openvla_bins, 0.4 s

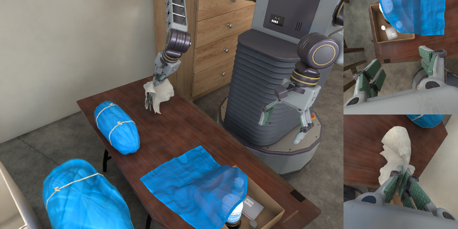R -56 -147 1063, -33 49 80, -66 -73 18, 4. L 315 41 716, -15 85 51, -69 -46 56, 92. Camera 724, 0 -77 -63

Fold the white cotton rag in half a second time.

112 137 112 130 128 129 0 128 128 128 128 128 128 210
